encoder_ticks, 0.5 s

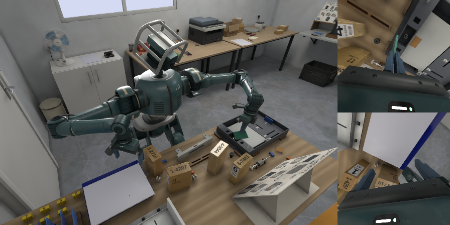R joints 115 83 -97 135 -75 101 -78, 296 -312 987, 0 0 -100, -76 -65 0, 110. L joints 87 75 -83 113 97 -90 53, 395 331 930, -1 -13 -99, -27 96 -12, 5. Torso joints 340. Base. Camera 871 -421 1673, -69 39 -61, 50 86 -2
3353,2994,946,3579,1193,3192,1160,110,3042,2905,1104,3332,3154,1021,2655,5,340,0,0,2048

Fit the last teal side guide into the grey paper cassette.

3353,2994,945,3580,1192,3192,1160,110,3092,2890,1056,3257,2993,912,2166,0,340,0,0,2048
